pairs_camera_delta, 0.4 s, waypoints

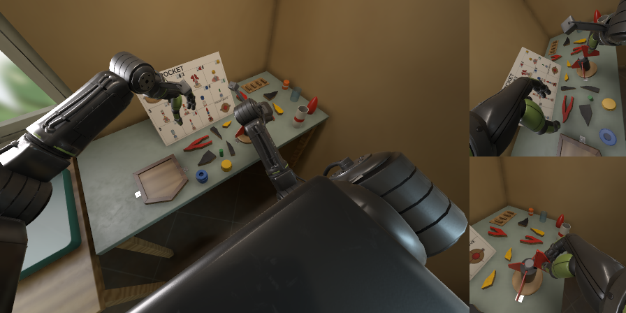R 84 -163 723, -17 16 97, 84 -50 23, 0, tips 15 42 124, 22 55 125, 6 53 125, -10 43 56, -22 42 51. L -164 -143 575, 0 56 83, -30 79 -53, 62, tips 15 -8 125, 24 -85 126, 7 -85 126, -10 -40 66, -22 -39 60. Base. Camera 674, 0 -55 -83

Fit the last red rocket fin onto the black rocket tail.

R: position x=+1 y=+4 z=+8 rotation rx=+0.0 ry=+0.0 rz=-0.1 thumb thumb_x=+2 thumb_y=+37 thumb_z=-22 index index_x=-2 index_y=-18 index_z=-8 middle middle_x=-1 middle_y=-17 middle_z=-10 ring ring_x=+0 ring_y=-1 ring_z=+0 little little_x=+1 little_y=+0 little_z=+0 | L: position x=+0 y=+0 z=+1 rotation rx=-0.1 ry=+0.0 rz=+0.0 grip=+1 thumb thumb_x=+0 thumb_y=+0 thumb_z=+0 middle middle_x=+0 middle_y=-1 middle_z=+0 ring ring_x=+0 ring_y=+0 ring_z=+0 little little_x=+1 little_y=+0 little_z=-1 | base forward=+0 left=+0 turn_left=+0.0
